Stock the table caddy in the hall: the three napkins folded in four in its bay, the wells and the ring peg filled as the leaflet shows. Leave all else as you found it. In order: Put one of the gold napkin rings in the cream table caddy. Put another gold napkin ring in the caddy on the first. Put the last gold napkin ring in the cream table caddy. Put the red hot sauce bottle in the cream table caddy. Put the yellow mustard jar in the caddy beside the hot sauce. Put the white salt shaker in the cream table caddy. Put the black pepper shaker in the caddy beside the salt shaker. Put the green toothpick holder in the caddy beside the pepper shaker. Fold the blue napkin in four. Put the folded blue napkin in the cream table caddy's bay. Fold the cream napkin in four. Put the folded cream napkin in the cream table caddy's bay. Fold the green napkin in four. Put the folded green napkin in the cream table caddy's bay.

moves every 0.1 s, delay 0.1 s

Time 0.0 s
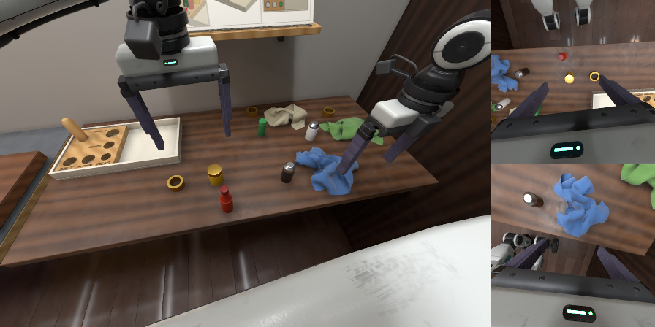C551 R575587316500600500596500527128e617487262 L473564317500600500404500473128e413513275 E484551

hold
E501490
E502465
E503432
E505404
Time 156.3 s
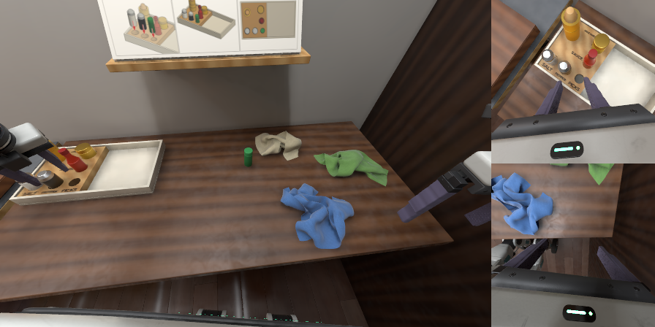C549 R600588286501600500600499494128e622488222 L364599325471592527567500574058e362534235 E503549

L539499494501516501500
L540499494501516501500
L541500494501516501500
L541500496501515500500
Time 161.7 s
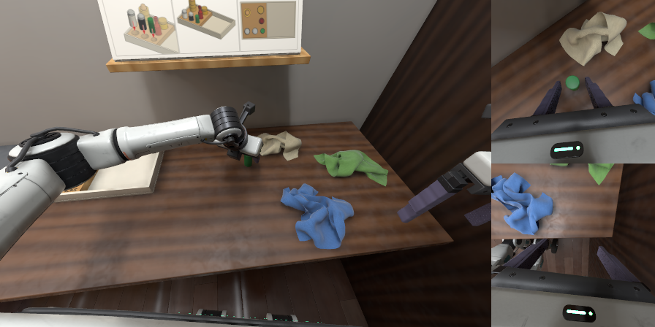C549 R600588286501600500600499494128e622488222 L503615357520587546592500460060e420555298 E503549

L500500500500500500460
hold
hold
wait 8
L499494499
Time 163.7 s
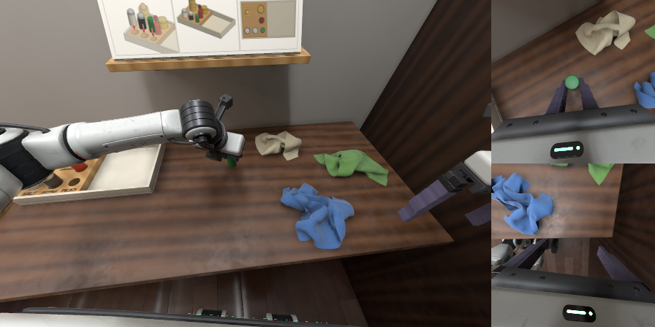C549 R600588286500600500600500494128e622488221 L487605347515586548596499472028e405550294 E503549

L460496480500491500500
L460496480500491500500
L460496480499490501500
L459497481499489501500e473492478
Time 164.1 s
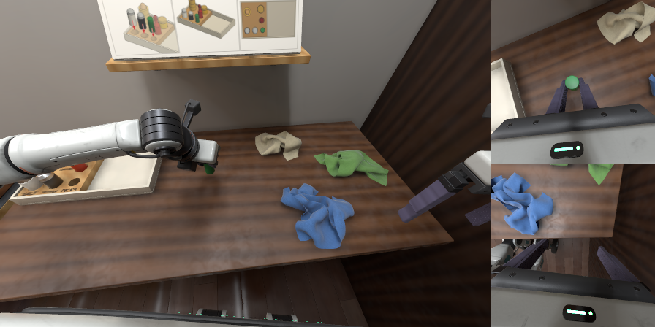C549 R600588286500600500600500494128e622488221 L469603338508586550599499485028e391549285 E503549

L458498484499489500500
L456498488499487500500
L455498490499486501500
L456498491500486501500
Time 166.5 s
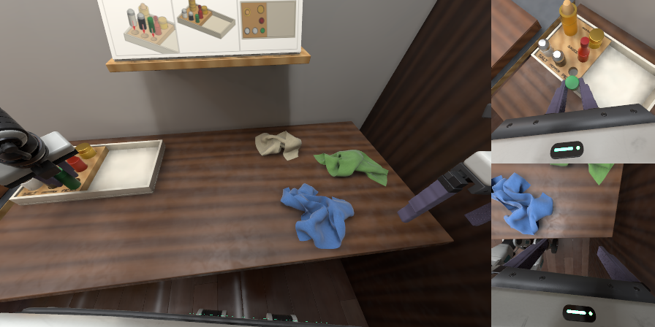C549 R600588286501600500600499494128e622488221 L372601323460587529559500581028e362536238 E503549

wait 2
L497500503
L494501505
L489503509
L485504512
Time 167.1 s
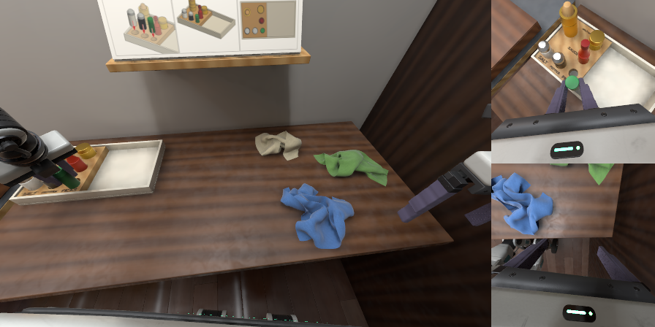C549 R600588286501600500600499494128e622488221 L370602325460587529559500581028e362536239 E503549

L483505513
L485506512501501500500
L489506508
L493505505
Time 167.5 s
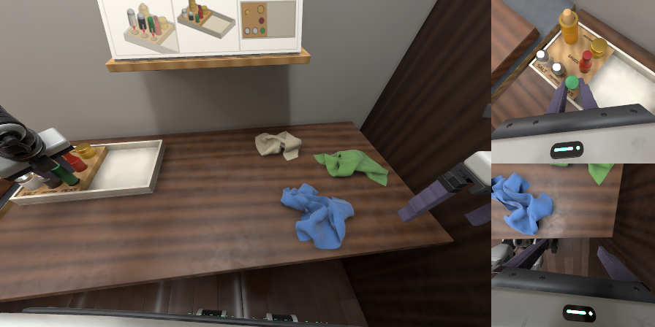C549 R600588286501600500600499494128e622488221 L363604330460587530559500580028e363537241 E503549

L497504502
hold
L500501500
hold
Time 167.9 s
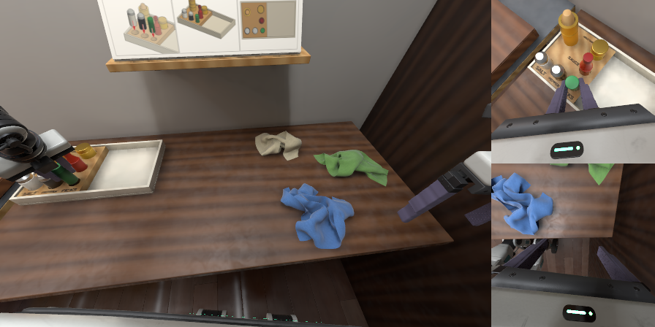C549 R600588286501600500600500494128e622488221 L362605331460587530559499580028e363537241 E503549

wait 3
L500501500
L500502500499500500500
L500503499
L501503500
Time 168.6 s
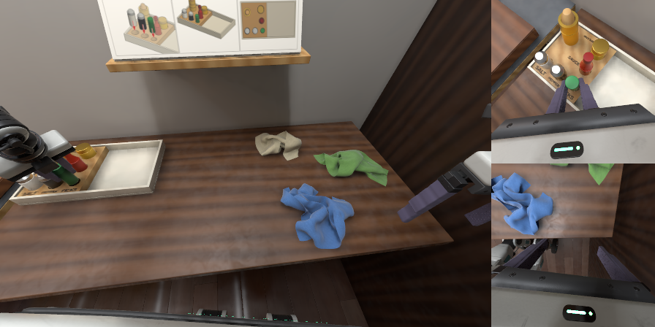C549 R600588286501600500600499494128e622488221 L362606331460587529559500580028e363538241 E503549

L501504500
L500504500
L500504500
L500504500
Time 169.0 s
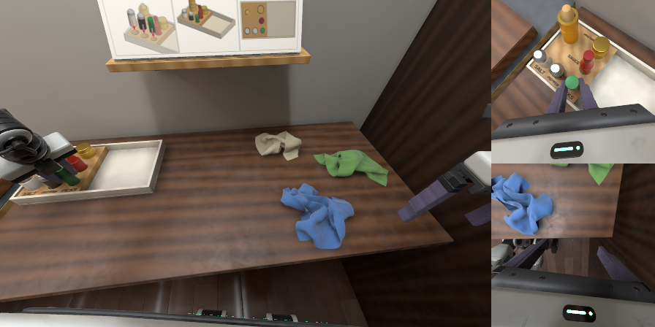C549 R600588286501600500600499494128e622488221 L362608331460587529559500580028e363538242 E503549

L500504500
L500504500
L500504500
L500504500
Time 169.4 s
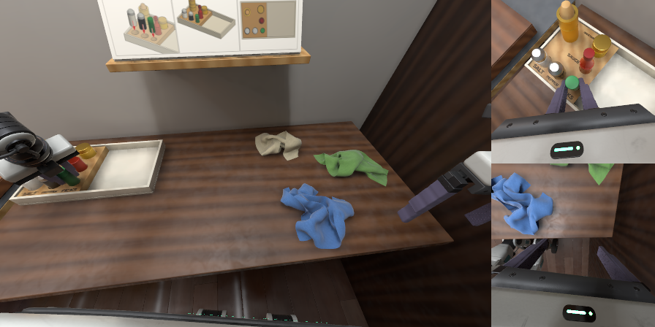C549 R600588286501600500600499494128e622488221 L362610331460587529559500580028e363538242 E503549

L500504500
L500504500
L500504500
L500504500
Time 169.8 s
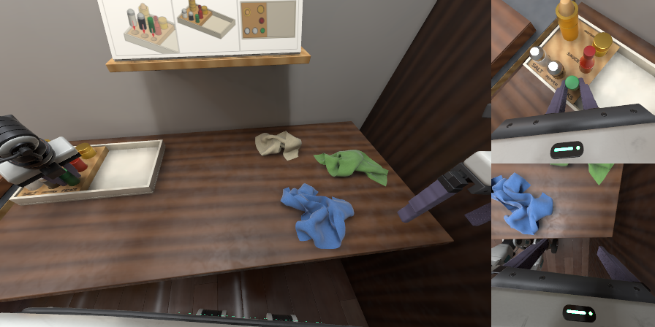C549 R600588286501600500600499494128e622488221 L362612331460587529559500580028e363539242 E503549

L500504500
L500503500
L500504500
L500505500
hold
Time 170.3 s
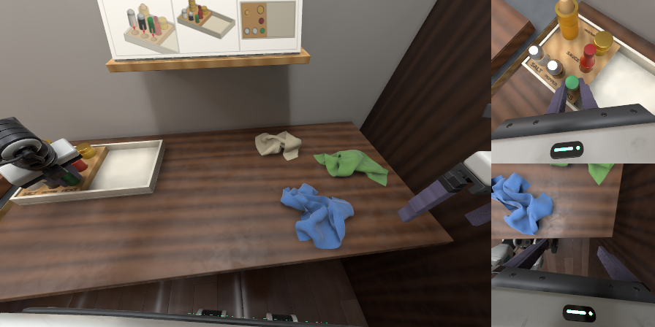C549 R600588286500600500600500494128e621488222 L362613331460587530559500580028e363539243 E503549

L500501500500500500500
hold
hold
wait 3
L500501500499500500511
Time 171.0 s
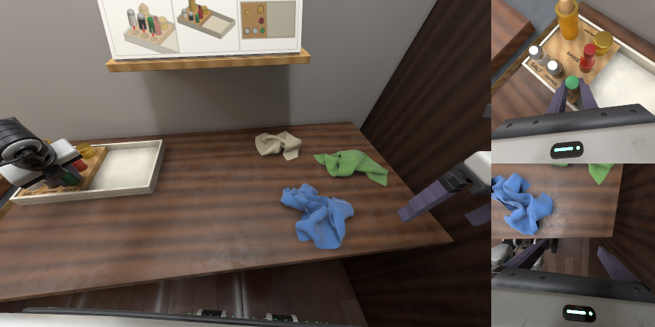C549 R600588286500600500600500494128e622488222 L362613331460587530559500581028e363539242 E503549

hold
hold
hold
hold
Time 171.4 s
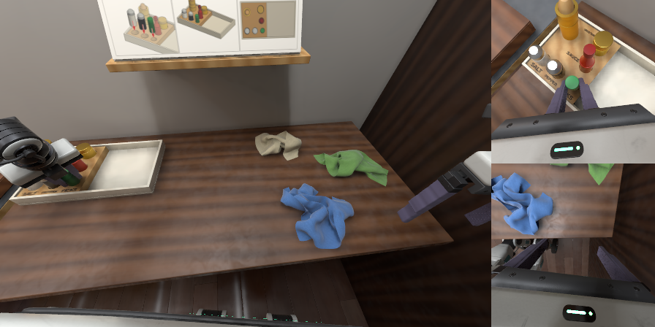C549 R600588286501600500600500494128e622488222 L362613331460587529559501581040e363539243 E503549

hold
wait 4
R498501502500499500500 L501495499
R495502505500498500492 L504489497
R490503510500496500500 L508481494
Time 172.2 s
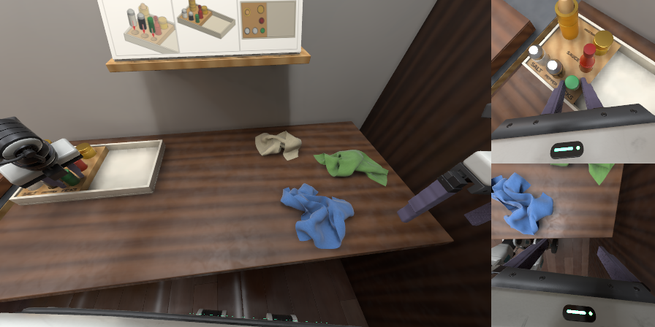C549 R600588286501600500600499495128e622488222 L362612331460587529559501580039e363539243 E503549

R487505514500495500470 L511475491500501499500
R485506516500494501500 L516474489498503498500
R483507518500494501466 L520477486497505497500
R481508519501494500500 L524483483496508496500
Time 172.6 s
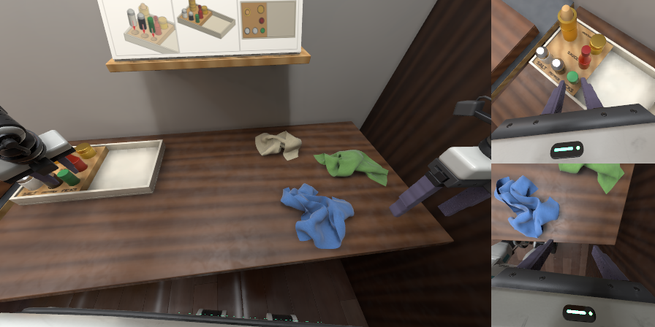C549 R594590292500600500600500502098e621488231 L367602327461587529561500579039e362536239 E503549

R481508519501494500475 L526489481494511495500
R481508520501494501500 L529492480494512494500
R481508520500494501485e496509526 L530492479493512494500
R481508519500494500500e499514524 L530492479493512494500
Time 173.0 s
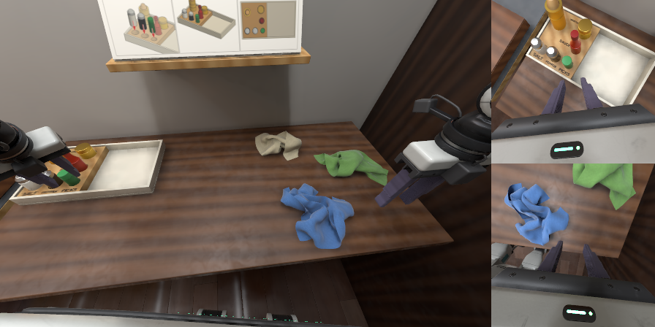C549 R586594300500600500599500511052e616488243 L379596319472592528573501569039e362533234 E503549

R483509518501495500500e498513522 L531493480493513494500
R485509516501496501500e495509520 L532495481493513494500
R487509514501496501500e496510517 L532495484492512494500
R490510510500497500500e500513513 L533496487491512495500
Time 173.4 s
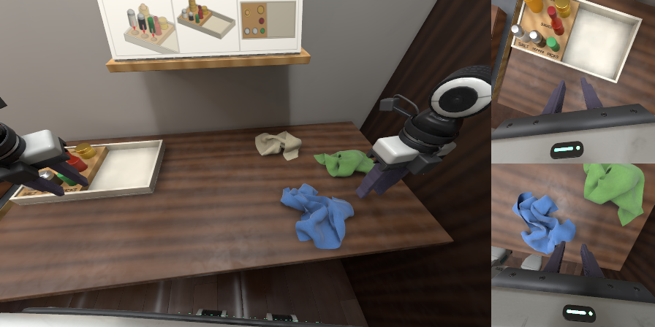C549 R578598308500600500598500519039e615493254 L392593310485596523585501553039e361532232 E503549

R492510508500498500500 L534497489491512496500
R493510507501498501500 L534497489492512496500
R493510506501498501500 L534498489492512496500
R494509505500498500500 L532498490492511497500
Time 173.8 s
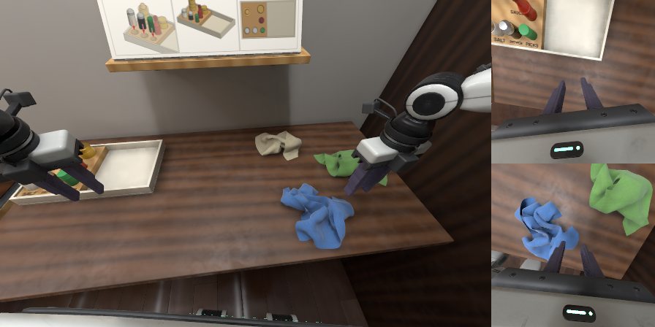C549 R574602312500600500597500523039e613497260 L407591304494599512593501536039e362535240 E503549

R494509505 L528498492492510497500
R496506504500499500500 L520498494494507497500
R498504503 L513499496497504498500
L506500497498502499500
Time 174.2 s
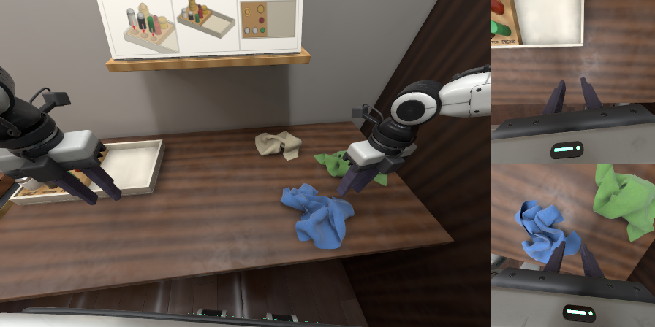C549 R572606314500600499597500525039e611498264 L419590300499600502598500522039e365538250 E503549

L502500499
L500500500500500500500
hold
hold
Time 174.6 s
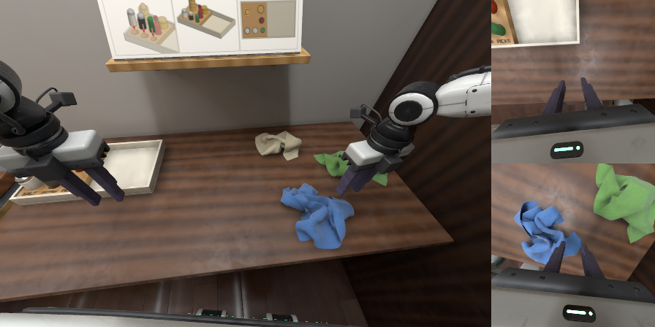C549 R572606315500600500597500525039e610498265 L421590300500600500598500520039e366538251 E503549

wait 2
R500503500500500500497
R500508500
R501514500
R501518500501500500500
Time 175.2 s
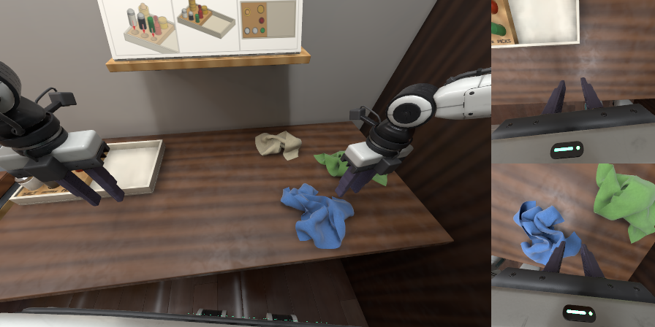C549 R572608315500600500597500525037e610499265 L421590300500600500598500520039e365538251 E503549

R501520500
R501520499
R501518500
R500514500
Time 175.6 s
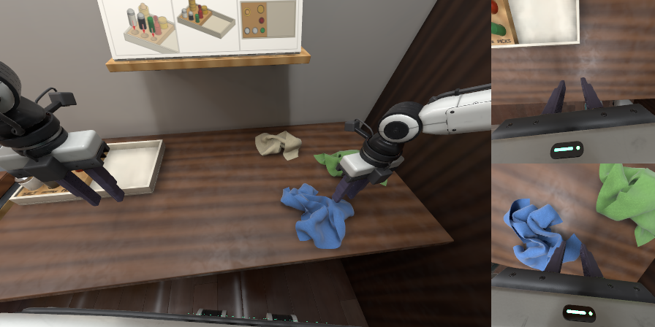C549 R572617314500600500597500525036e609503269 L421590300500600500598500520039e365538251 E503549

R500511500
R500508500
R500506500
R500504500500500500497
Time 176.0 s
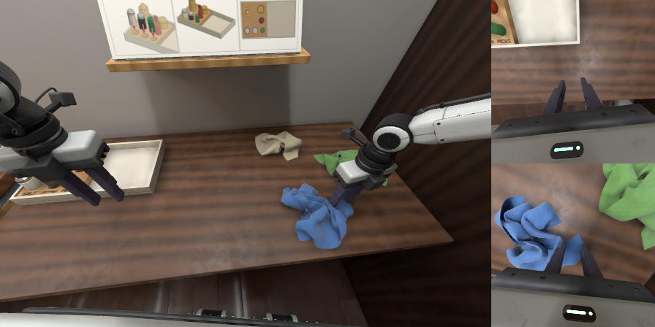C549 R572622314500600500597500525036e609505271 L421590300500600500598500520039e365538251 E503549

R500502500500499500509
hold
hold
hold
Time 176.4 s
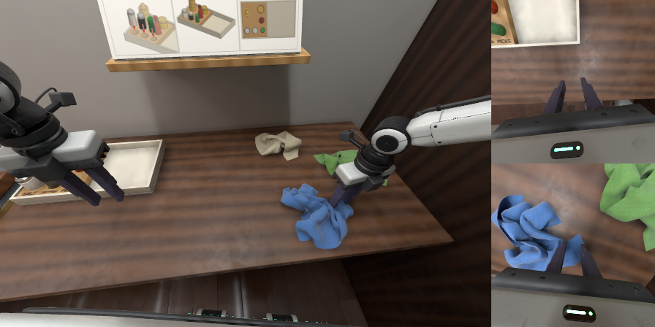C549 R572623314500600500597500526034e609505271 L421590300500600500598500520039e365538251 E503549

hold
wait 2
R500502500
R500503500
R500503500
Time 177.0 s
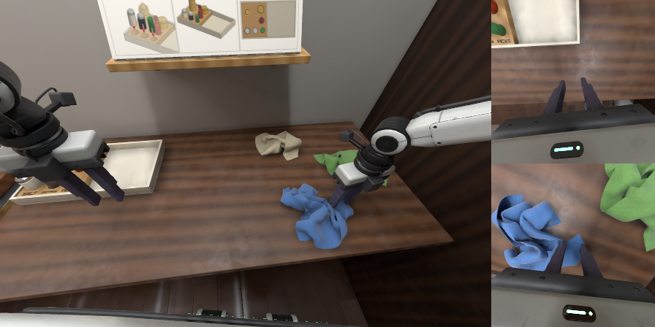C549 R572623314500600500597500526035e609506271 L421590300500600500598500520039e365538251 E503549

R500503500
R500503500
R500503500500500500494
hold
hold
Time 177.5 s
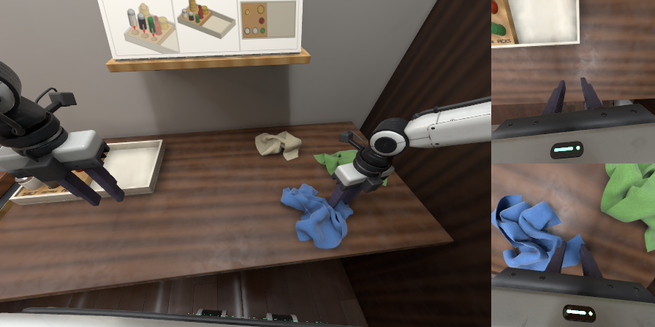C549 R572624315500600500597500526035e609506272 L421590300500600500598500520039e366538251 E503549

hold
hold
hold
R501503500500501500494
hold
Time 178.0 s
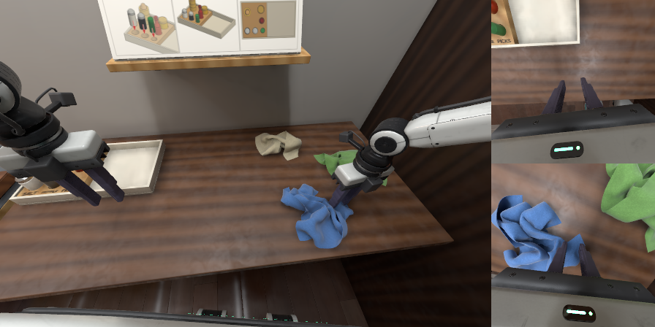C549 R572624315500600500597500526030e609506272 L421590300500600500598500520039e366538251 E503549

hold
hold
R501502500500500499494
hold
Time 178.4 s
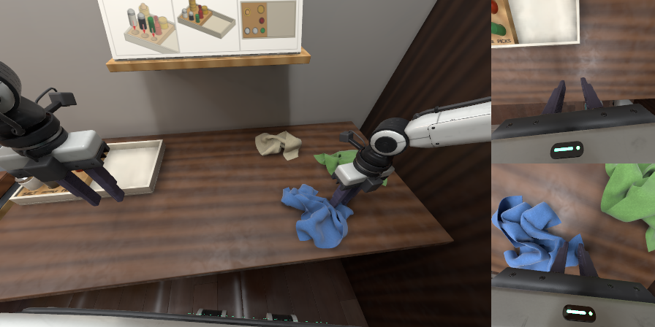C549 R572624315499600500597501525018e609506272 L421590300500600500598500520039e366538251 E503549

R501503500
hold
R501503500500500500493
hold
hold
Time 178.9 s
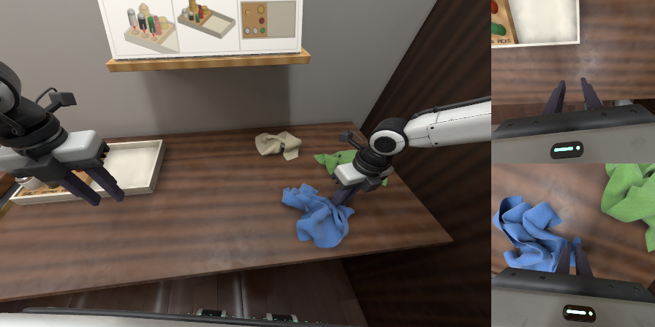C549 R572624315499600500597500525011e609506272 L421590300500600500598500520039e366538251 E503549

hold
R502503500501500499496
hold
hold
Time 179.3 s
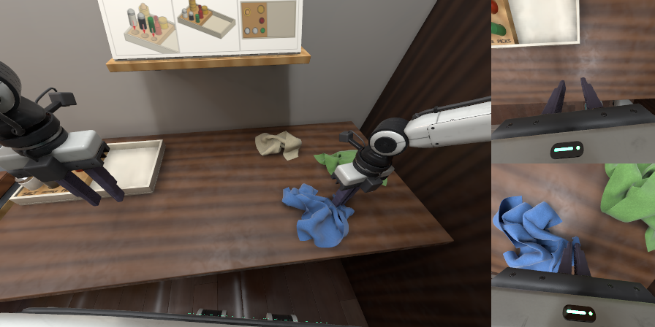C549 R572624315500600501597500525006e609506272 L421590300500600500598500520039e366538251 E503549

R501503499
R501503499499500500495
hold
hold
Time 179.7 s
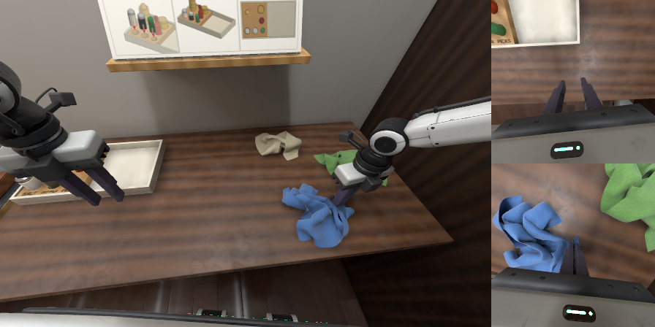C549 R572624315500600500597500525002e609506272 L421590300500600500598500520039e366538251 E503549

hold
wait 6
R501499500
R501496499
R500491499
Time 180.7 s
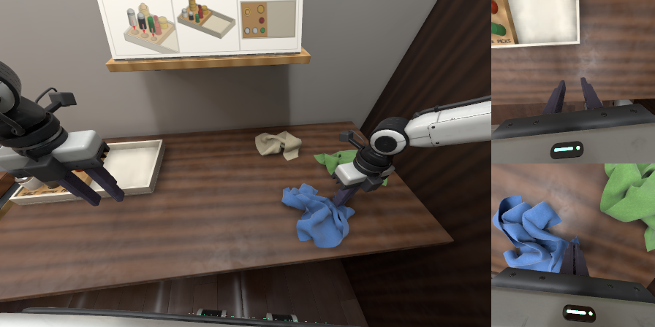C549 R572623315500600500597500525002e608506272 L421590300500600500598500520039e365538251 E503549

R500485500
R500481500
R500481500
R500482500500499499500
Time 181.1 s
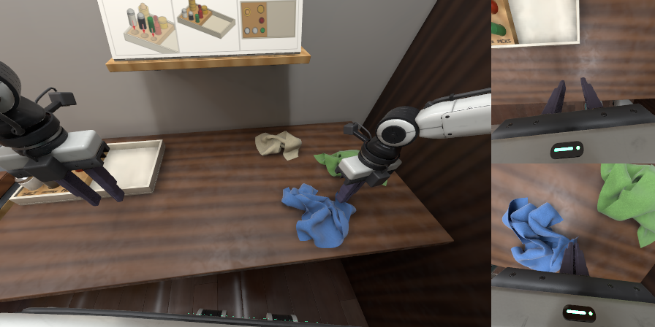C549 R572616314500600500597500525002e610503269 L421590300500600500598500520039e365538251 E503549

R500483500
R500487500
R500492500
hold
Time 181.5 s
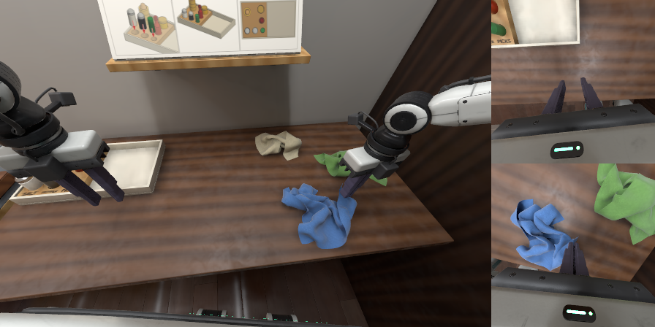C549 R572610315501600500597499526002e610500266 L421590300500600500598500520039e365538251 E503549

hold
R500500500
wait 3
R501499500
R505497500500501500500
R510495501500502501500
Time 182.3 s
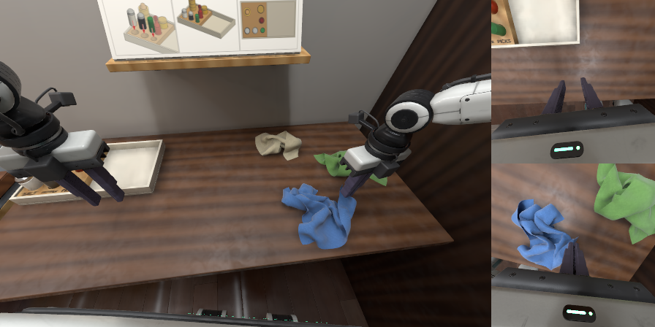C549 R572609314501600500597499526002e611499265 L421590300500600500598500520039e365538251 E503549

R514492501500503501500
R519489500500505500500e508496487
R523487500500506500500e508495485
R526484499500506500500e511496482
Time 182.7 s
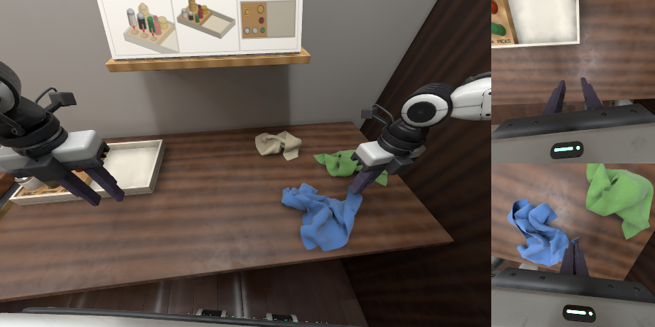C549 R578606315500600501598500521002e614499261 L421590300500600500598500520039e365538251 E503549

R528483497500507500500e512496479
R530482496500507500500e511496477
R531482494500508501500e511498476
R531481491500509501500e512498474
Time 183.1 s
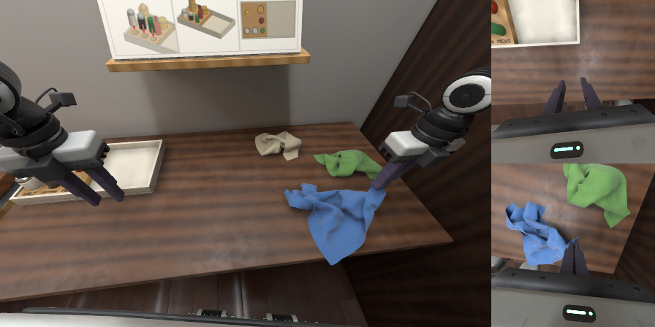C549 R591598314499600501599501511002e619497251 L421590300500600500598500520039e365538251 E503549

R530481489500509500500e511499474
R529483487500509500500e510500473
R527485485500510500500e509502473
R525487483500510501500e509504473
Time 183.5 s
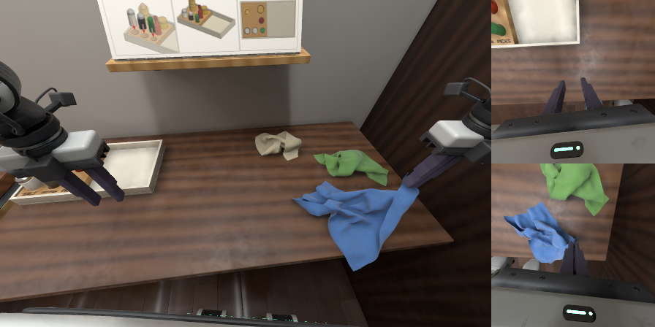C549 R604590309497600502600503497002e625498239 L421590300500600500598500520039e365538251 E503549

R522490482500509501500
R517492482500508500500
R513495482500508500500
R507498482501507501500e510519476
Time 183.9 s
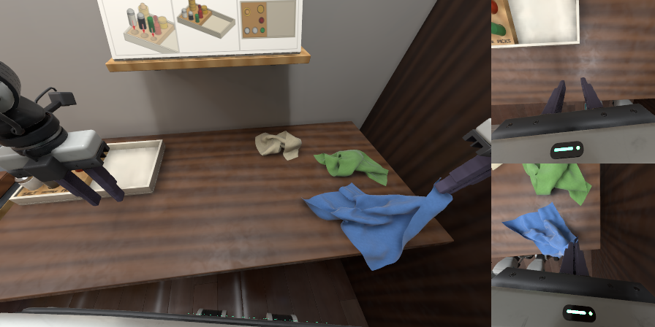C549 R614585301496600504599505483002e629501226 L421590300500600500598500520039e365538251 E503549

R501501484501505501500e512528479
R495504487501503501500e512536485
R490504491500500501500e512545493
R488503496500499501500e510548500
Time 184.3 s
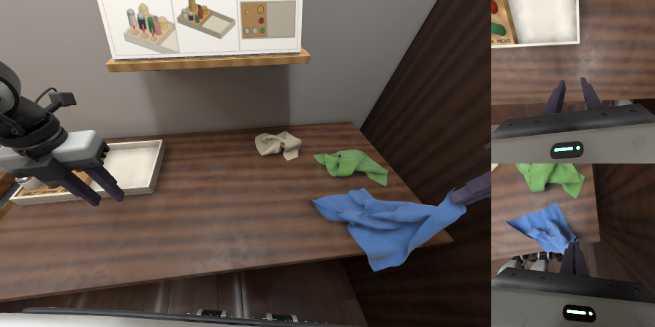C549 R614585294494600507597507476002e634513216 L421590300500600500598500520039e365538251 E503549

R489503498500498501500e506540504
R488503499500497500500e503528505
R487502500501497500500e501519507
R484500502501496501500e500517506
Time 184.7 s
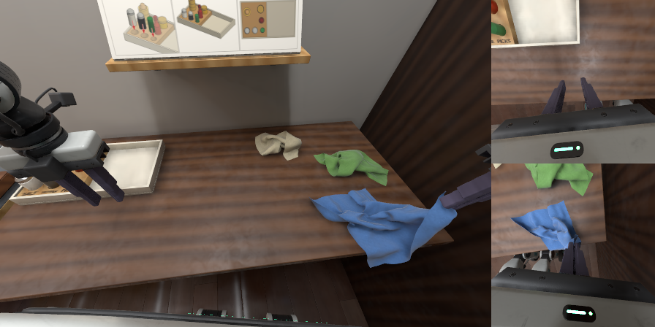C549 R609586293493600507597508479002e637529217 L421590300500600500598500520039e365538251 E503549

R483499503500495502500e500514510 Le500497501
R481499503500494501500
R478498505501493501500e500511515
R479496505501492501500e500507514
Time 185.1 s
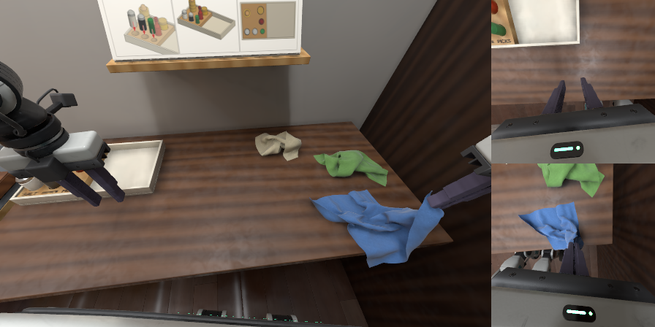C549 R600587294491599508599510487002e636538224 L421590300500600500598500520039e365538251 E503549

R479495505501492502500e499505514
R479494505501491502500e498504516
R480493505501491502500e497502517
R481492505501491501500e497500517
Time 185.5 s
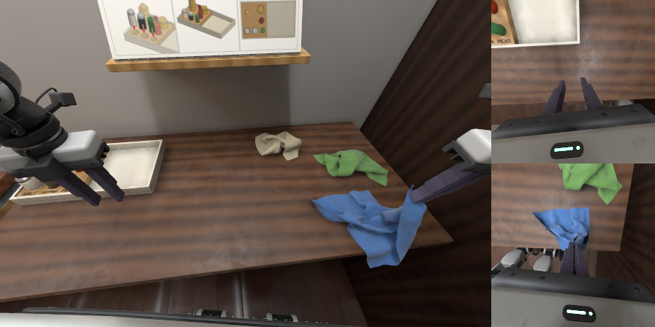C549 R592584296489599508599512499002e636539229 L421590300500600500598500520039e365538251 E503549

R482491505500491501500e498496516
R484491504500492501500e497497515
R486491503501493501500e498497511
R488492503501493501500e497495511
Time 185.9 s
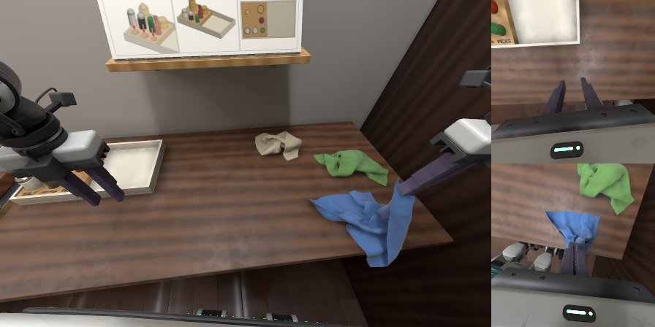C549 R585580299486599507598513512002e635538236 L421590300500600500598500520039e365538251 E503549

R489491503500493501500e498495510
R491493502500494501500e498495508
R493494501500496501500e499496505
R494495501500497501500e499496505
